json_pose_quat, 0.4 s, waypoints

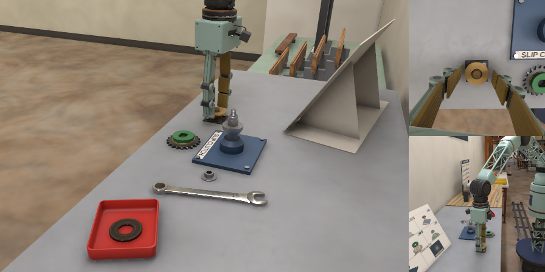R 579 831 47, 0 0 -100, -17 -98 0, 74. Camera 874 -124 457, -29 84 -46, 94 33 2
{"arm": {"position": [0.579, 0.831, 0.047], "rotation": [0.001, -0.996, 0.087, 0.000], "gripper": 0.074}}

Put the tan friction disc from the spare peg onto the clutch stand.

{"arm": {"gripper": 0.046}}
